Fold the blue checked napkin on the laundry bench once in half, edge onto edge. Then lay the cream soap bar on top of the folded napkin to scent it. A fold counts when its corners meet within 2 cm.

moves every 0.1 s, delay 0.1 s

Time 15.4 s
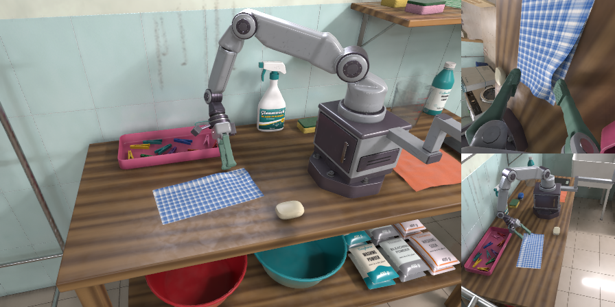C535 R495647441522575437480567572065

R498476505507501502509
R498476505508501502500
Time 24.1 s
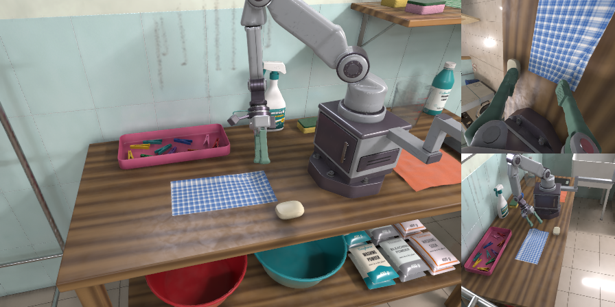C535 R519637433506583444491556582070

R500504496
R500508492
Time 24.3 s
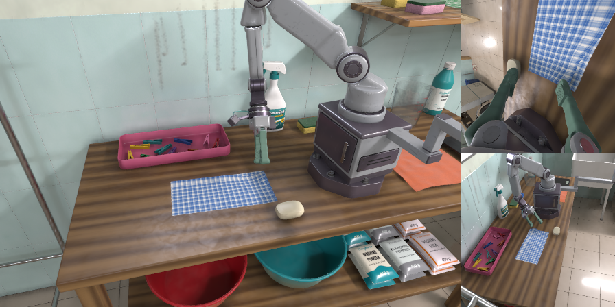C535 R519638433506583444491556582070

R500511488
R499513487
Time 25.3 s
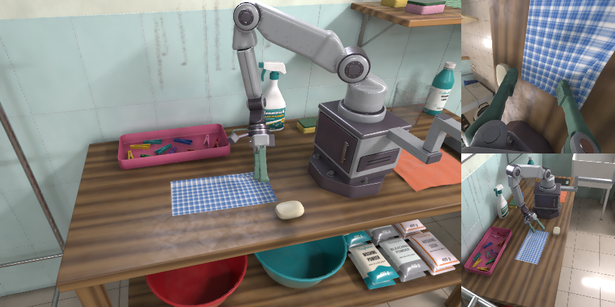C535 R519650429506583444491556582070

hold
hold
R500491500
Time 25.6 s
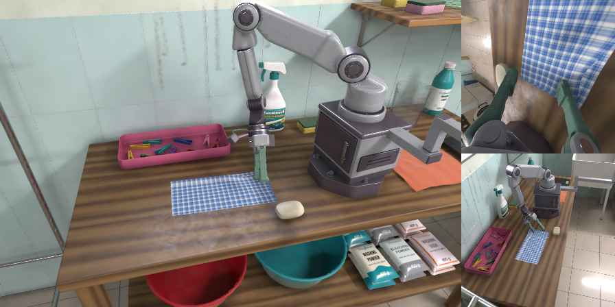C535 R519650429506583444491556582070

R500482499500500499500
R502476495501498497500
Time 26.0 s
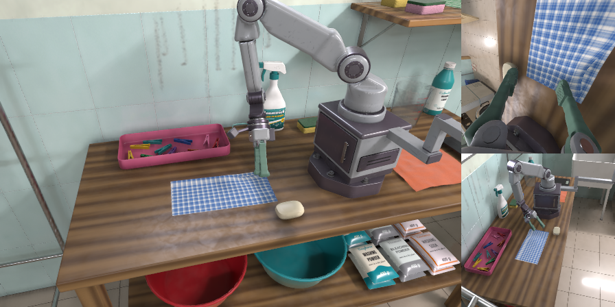C535 R519644428508583445491556583070

R512489479504491486516
R513494478507491486500
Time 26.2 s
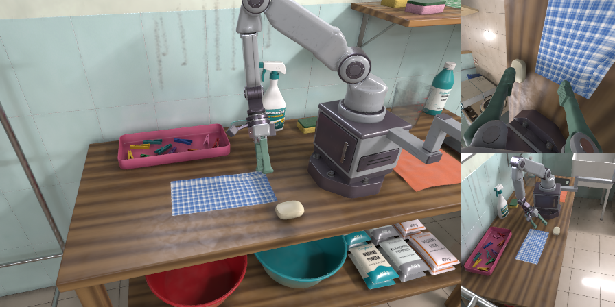C535 R521639425517583447491555583079

R513496479510491488510
R513497481512491490500
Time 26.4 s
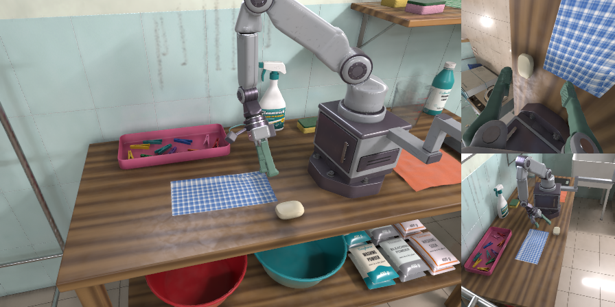C535 R524638420530583453490552585088

R512499482513491491500
R511501483515492494500
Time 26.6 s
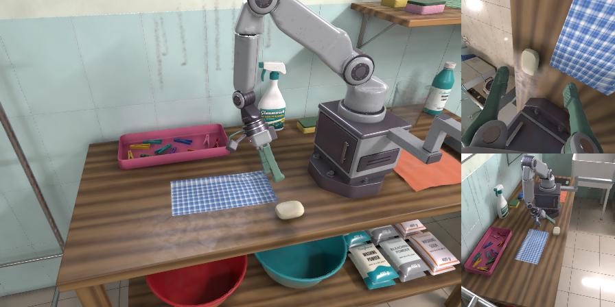C535 R527637416539585463488544589098

R510503484516493497500
R509505484516493500500
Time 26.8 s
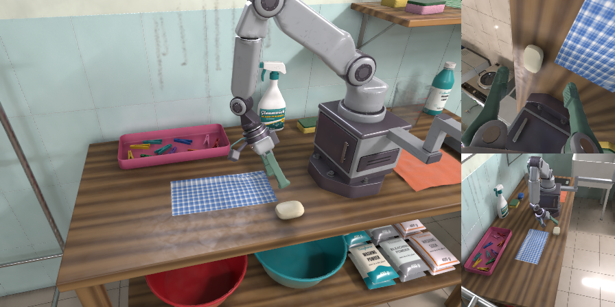C535 R529637412545586476483535592098

R508506484516494502500
R506506485515495504500
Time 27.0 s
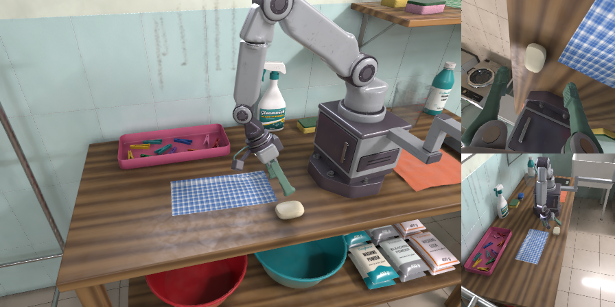C535 R531638408546588490478523595098

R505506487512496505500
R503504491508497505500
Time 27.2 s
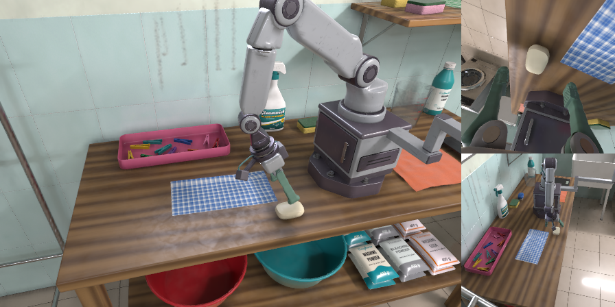C535 R532640405544590502473511596098

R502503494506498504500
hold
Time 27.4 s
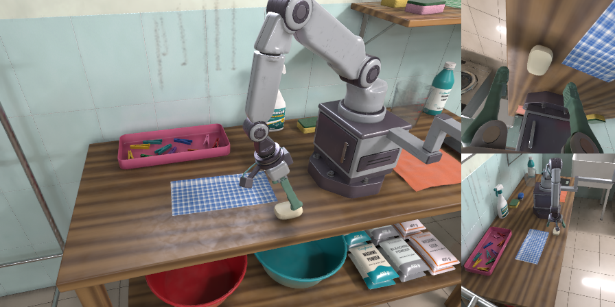C535 R533641403540591510470503595098

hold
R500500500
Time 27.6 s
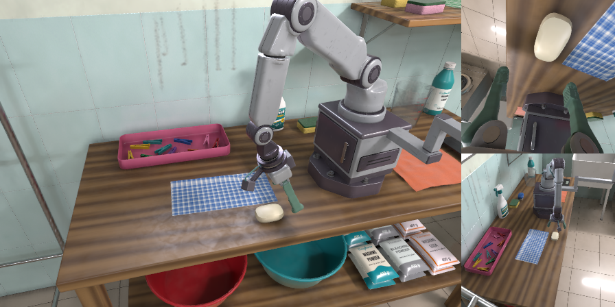C535 R533641402538591513469500595098

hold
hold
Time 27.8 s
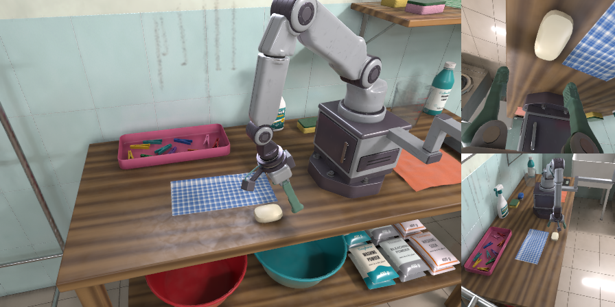C535 R533641402538591512469500595098

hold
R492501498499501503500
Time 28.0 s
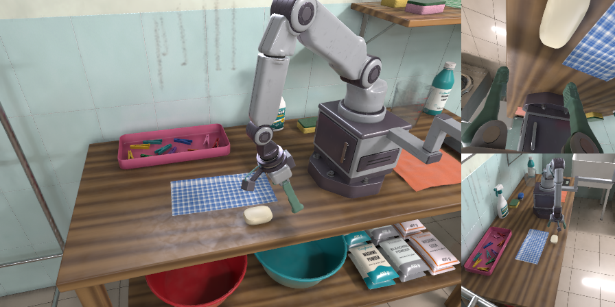C535 R533641402539591512469500595098

R484503496498501506496
R475505494497502509500
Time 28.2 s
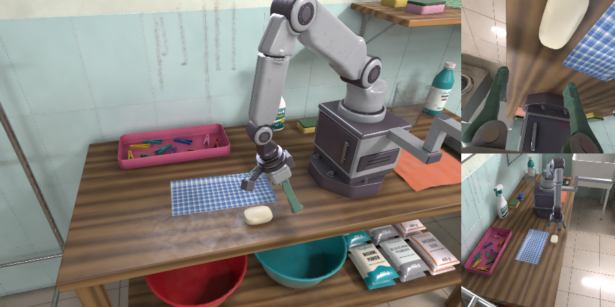C535 R532641402537592512470500595098

R469507492497503512492
R466508491496503514500
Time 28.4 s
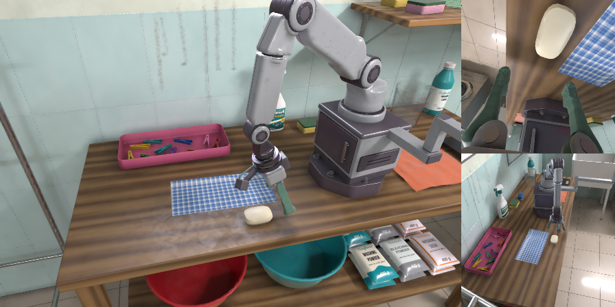C535 R525643400529595508472500596091

R467511492496503514490
R480518496498502509500
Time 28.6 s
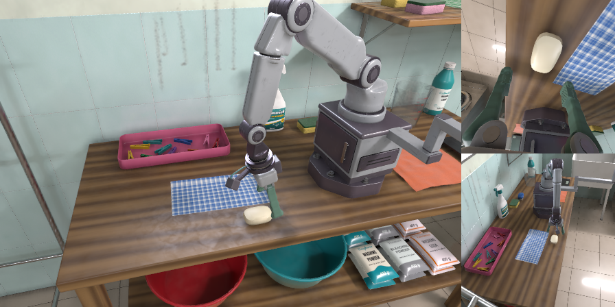C535 R519644398521598506473500596088

R495524499499501504495
R502522500500500501500
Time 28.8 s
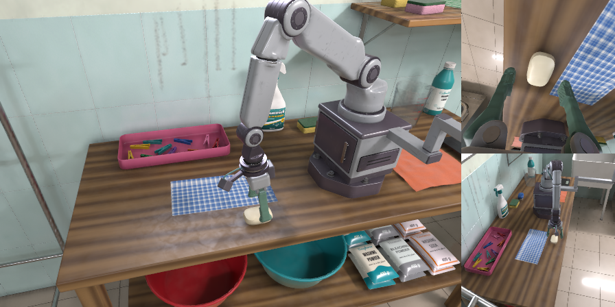C535 R514648397514599504475500597078

R502515500500500500466
R501508500
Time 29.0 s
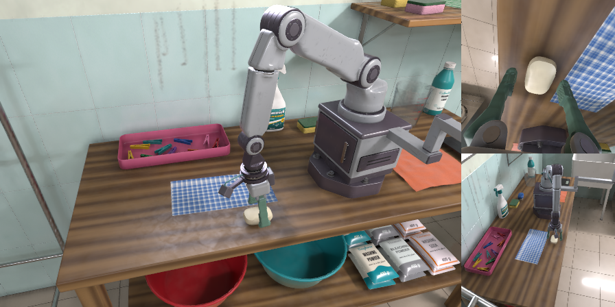C535 R515653397513599504475500597074

R501504500
hold
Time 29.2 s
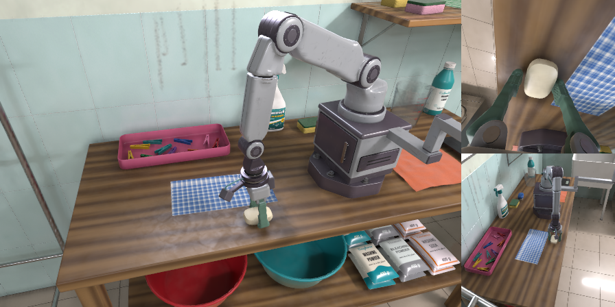C535 R515655397514599503475500597050

hold
hold
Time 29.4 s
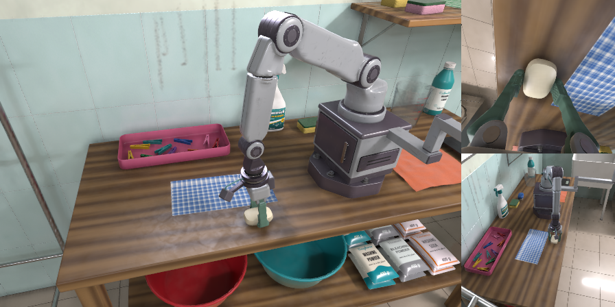C535 R515655397513599503476500597049

R499494500
R498485500
R497475500
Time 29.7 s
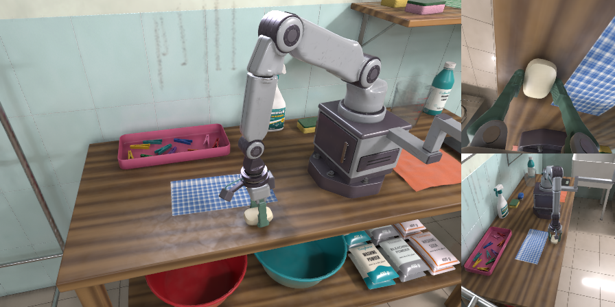C535 R515653397513599503475500597049

R494468502500499500500
R485471513500498500500
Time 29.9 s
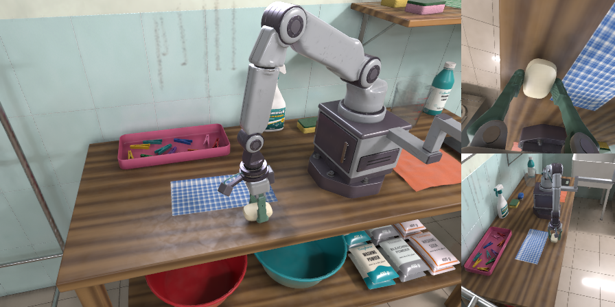C535 R514649397513599503476500597049

R476479526500497500500
R470489534500496500500
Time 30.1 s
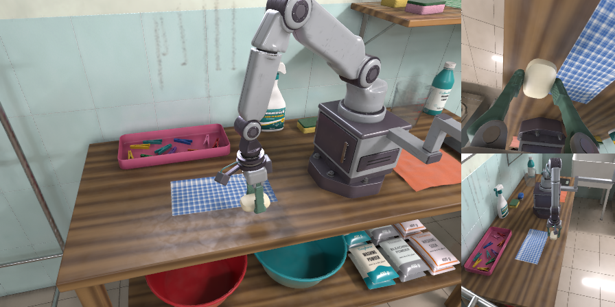C535 R511642400513599503474500597049

R469497537500496500500
R470505536501496500500
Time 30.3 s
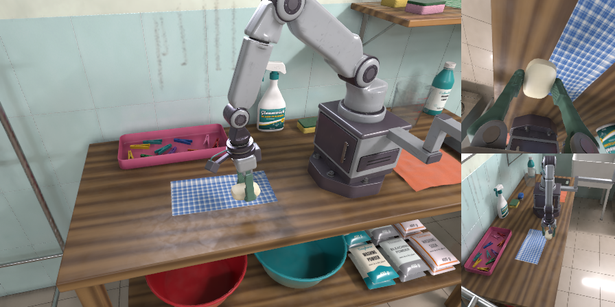C535 R503639409513599503471501596049

R473511534501496500500
R479518527501497500500
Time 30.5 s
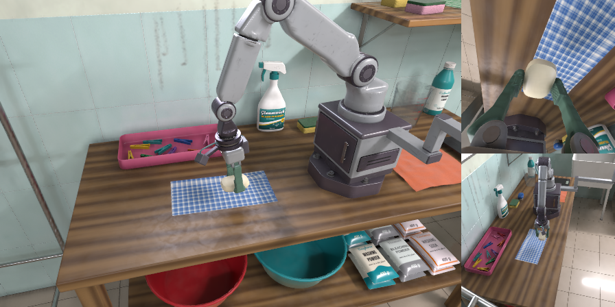C535 R498640415514599503468501595049

R485522519501498501500
R492524509
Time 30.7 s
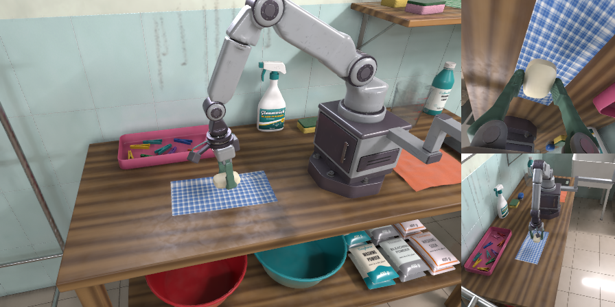C535 R492645422514599504466501594049

R498523503
R500518500
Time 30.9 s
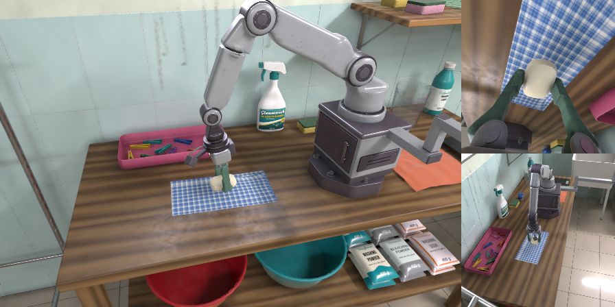C535 R491649424513599505465500594049

R500512500
R500506500
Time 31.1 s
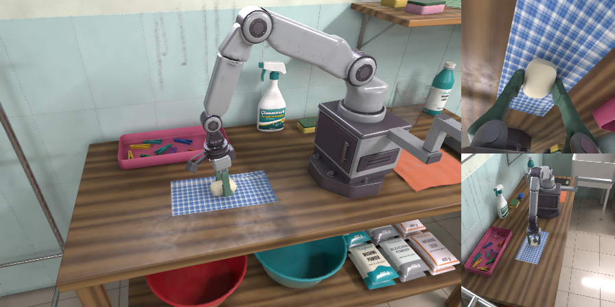C535 R491654424513599505466500594049

R500502500
hold
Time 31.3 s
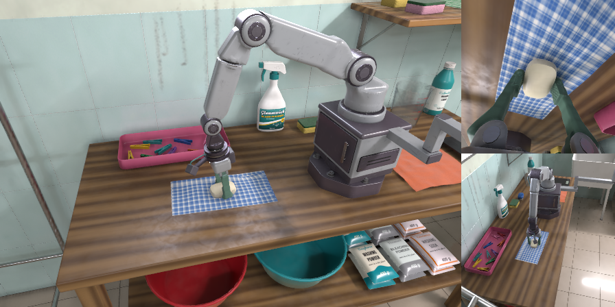C535 R491655424513599505465500594049

hold
hold
hold
R500500500
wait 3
R500500500500500500515
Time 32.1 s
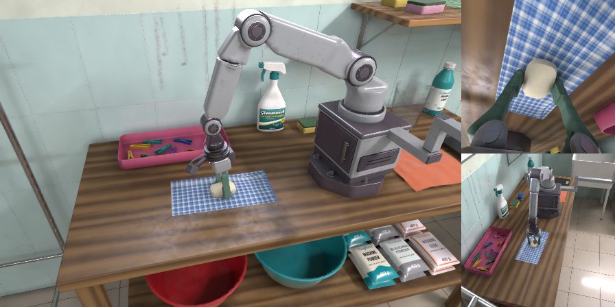C535 R491655424513599505465500594049

hold
R500501500
